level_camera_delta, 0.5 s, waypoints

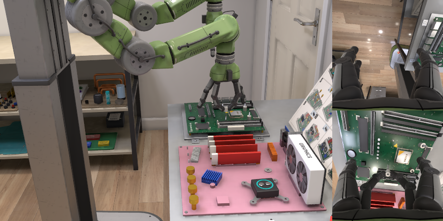R 171 522 1205, 0 100 2, 98 0 18, 126, tips 18 -79 146, 18 74 147, -18 12 148, -18 -11 147. L 174 420 1534, 0 100 0, 6 0 -100, 126, tips 18 74 147, 18 -74 147, -18 -74 147, -18 74 147. Base. Camera 588, -2 41 91, 100 4 0

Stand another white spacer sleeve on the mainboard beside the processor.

R500508500500500500500t500501500i500500500m500491497r500509497 L500500500500501500500 B500500500
